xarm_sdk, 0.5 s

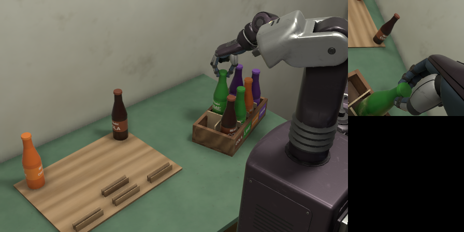R 533 -463 214, 8 -1 -100, 89 45 6, 15, tips 12 25 104, 20 54 106, 5 53 105, -9 36 47, -18 36 42. Base. Camera -159 553 915, 54 -62 -58, -75 -66 1
arm.set_servo_cartesian([533.4, -462.8, 214.2, 176.5, 2.8, 116.9])
arm.set_gripper_position(162)
arm.move_thumb(12.3, 25.2, 104.3)
arm.move_index(19.6, 53.6, 105.5)
arm.move_middle(4.9, 52.7, 104.8)
arm.move_ring(-8.6, 36.1, 47.1)
arm.move_little(-18.4, 35.6, 42.4)
base.move(0.0, 0.0, 0.0)

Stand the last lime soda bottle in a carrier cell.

arm.set_servo_cartesian([532.9, -462.4, 175.5, 176.4, 2.8, 116.9])
arm.set_gripper_position(3)
arm.move_thumb(14.0, 46.1, 96.5)
arm.move_index(17.8, 41.3, 101.4)
arm.move_middle(4.7, 43.6, 100.7)
arm.move_ring(-8.9, 35.5, 46.8)
arm.move_little(-17.9, 35.1, 42.8)
base.move(0.0, -0.1, 0.0)
